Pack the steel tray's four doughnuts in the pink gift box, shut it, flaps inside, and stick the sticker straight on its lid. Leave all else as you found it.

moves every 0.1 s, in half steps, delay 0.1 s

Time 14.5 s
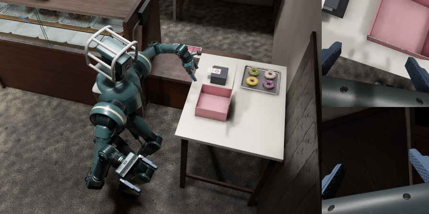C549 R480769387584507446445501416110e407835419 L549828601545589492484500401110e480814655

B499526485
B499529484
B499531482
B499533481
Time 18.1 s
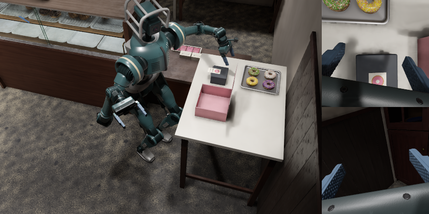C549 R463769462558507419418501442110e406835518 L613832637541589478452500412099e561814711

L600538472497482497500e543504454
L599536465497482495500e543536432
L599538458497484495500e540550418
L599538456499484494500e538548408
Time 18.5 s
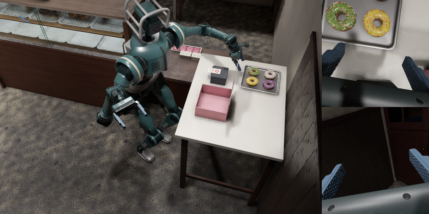C549 R463769462558507419418501442110e406835518 L633840632545588483464500407099e570814702

L601536456499482494500
L601536456499482494500
L599536456497484495500
L597536457497484495500
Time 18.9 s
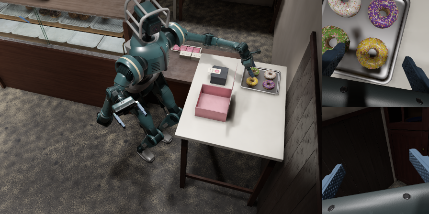C549 R463769462558507419418501442110e406835518 L654848623550586488476501403099e577822683

L595536457499484494500
L574528466499486496500
L550518475499490496500e517478445
L526508488e511482475
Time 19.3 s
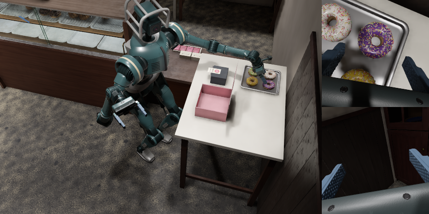C549 R463769462558507419418501442110e406835518 L673856616553585493486500401099e583820663

hold
hold
hold
L516518499500492500500
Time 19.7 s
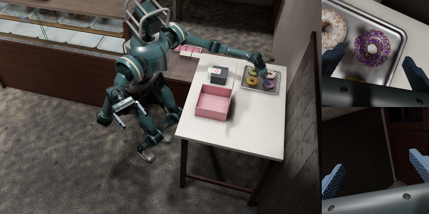C549 R463769462558507419418501442110e406835518 L676857614554584494488500401099e584818659

L529538500500486500496e509482463
L526560498500488500500e509480463
L517568503500492500500e503492467
L506556501
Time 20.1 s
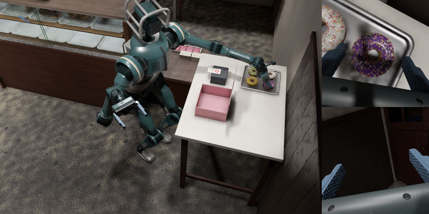C549 R463769462558507419418501442110e406835518 L681866614554584498496500400095e586815654

L502536498
L500516500
hold
L500500500
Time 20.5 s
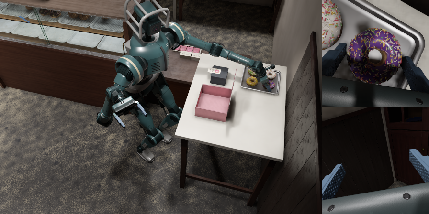C549 R463769462558507419418501442110e406835518 L681872614554584498497500400095e585816650

L500500500500500500470
hold
hold
hold
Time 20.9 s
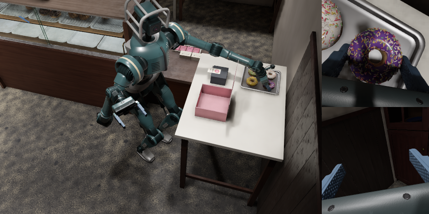C549 R463769462558507419418501442110e406835518 L681872615554584498497500400079e585816650

hold
hold
L500498500
L500492500
L500478500
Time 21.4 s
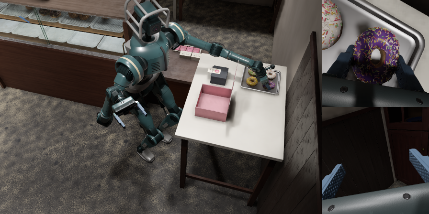C549 R463769462558507419418501442110e406835518 L681872614554584498497500400065e585816650

L494446501
L482418504500498500500
L457412519498494500500
L431428533498492502500
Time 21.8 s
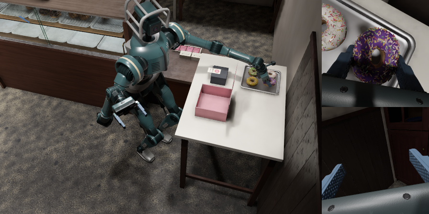C549 R463769462558507419418501442110e406835518 L680862615555584499497500400065e586815655

L412452547499490504500
L403470553499488504500
L397482555499486504500
L394484551499486504500
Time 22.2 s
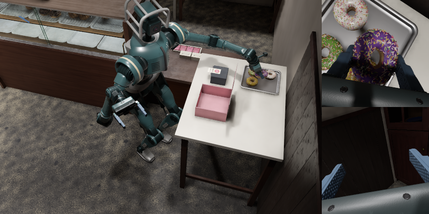C549 R463769462558507419418501442110e406835518 L663851623553585501504499400065e583815676

L389486538499484506500
L386488522499484506500
L386490502499484506500
L385490488499484506500
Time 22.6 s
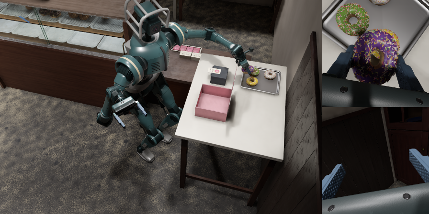C549 R463769462558507419418501442110e406835518 L640847631551586506514499401065e577812692

L388490473499486506500
L389492460499486506500e512512471
L396496445499484504500e524508448
L405498430499484504500e533504423
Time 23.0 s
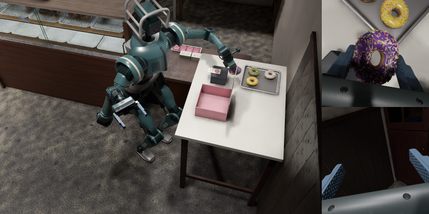C549 R463769462558507419418501442110e406835518 L614845624547588512526499403065e578814689

L420500415497484507500e539492406
L432502404497484507500e545470394
L447504397499486506500e539462385
L459506392499486504500e527466380
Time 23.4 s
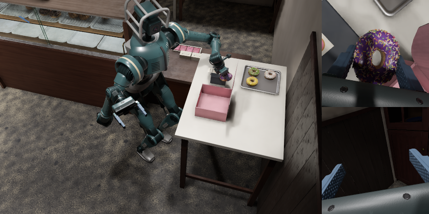C549 R463769462558507419418501442110e406835518 L600845609543589515535499407065e585812674

L462508391499486504500e513472381
L465508395499488504500e504470387
L472506418499490504500e500468412
L482504445498494502500e498472445
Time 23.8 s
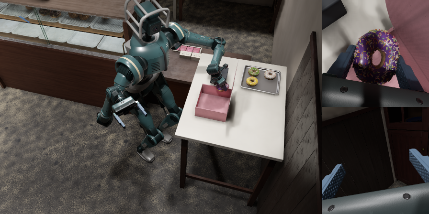C549 R463769462558507419418501442110e406835518 L592846587539590520545500411065e589805648

L490500473
hold
L500500500
hold
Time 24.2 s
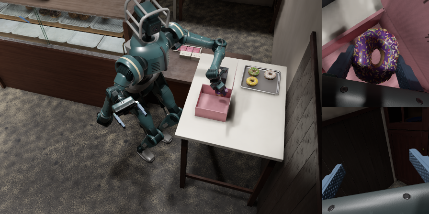C549 R463769462558507419418501442110e406835518 L590847579538590520547500412065e589801641

L502504500
L502516502e500498502
L504534501e503490503
L507554503e502488502
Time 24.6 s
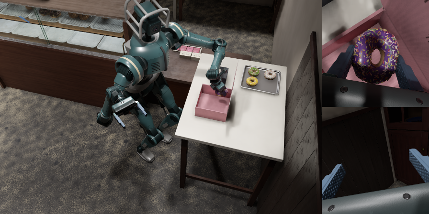C549 R463769462558507419418501442110e406835518 L590848579537591520547500412065e589801641

L509566502e500500502
L508572500e496518499
L508572498e493528497
L503558497
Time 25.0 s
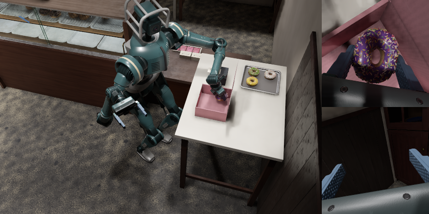C549 R463769462558507419418501442110e406835518 L592861580538590520547500412065e589802641

L502544500
L502526500
L500516500500500500520
hold
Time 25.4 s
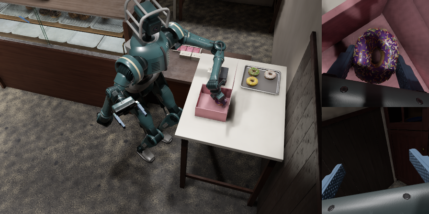C549 R463769462558507419418501442110e406835518 L592871580537590520547500412065e587806641

hold
hold
L500498500
L500486500
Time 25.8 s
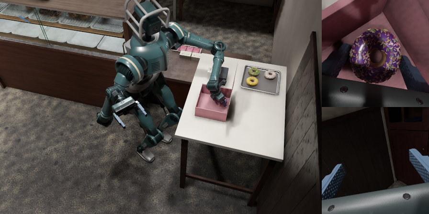C549 R463769462558507419418501442110e406835518 L592872580538590520547500412085e587806640

L500470500
L500444500
L497422503
L496404509e512444508
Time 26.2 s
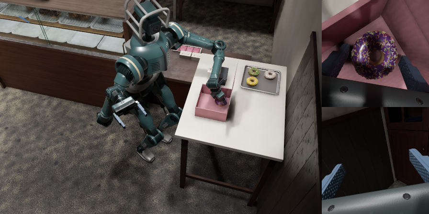C549 R463769462558507419418501442110e406835518 L592866580538590520547500412085e588804641

L496400521500500500514e514422516
L510424555501504496500e515432550
L525460587503506493500e513462587
L533486607503508493500e505484611
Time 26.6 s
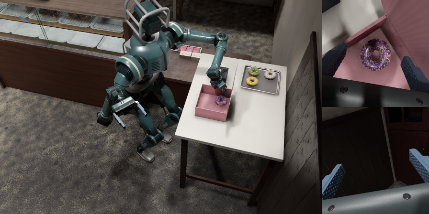C549 R463769462558507419418501442110e406836518 L593846587540590520545499411099e591789652

L536492611503508493500e496488617
L538496611503508493500
L540498610505508493500
L549498604504510491500
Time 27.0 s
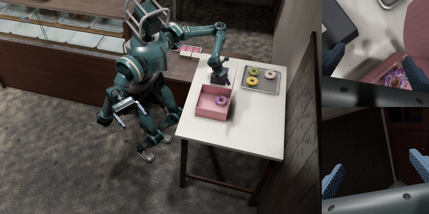C549 R463769462558507419418501442110e406836518 L599844608544588518541499409099e590788671

L562502597504510491500
L578506579504510491500
L595510561504510491500
L606514539504510491500
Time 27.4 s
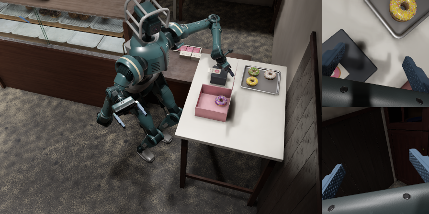C549 R463769462558507419418501442110e406835518 L611845628551584517534499406099e582788693

L613518523502508491500e498498502
L615518512502508491500
L618516507502508491500
L618518505502510491500
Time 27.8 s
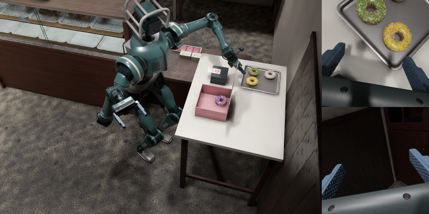C549 R463769462558507419418501442110e406835518 L634848634557581516528499404099e580788696

L618518505500510492500
L615518504500508492500
L615518504502508491500
L615518504502510491500
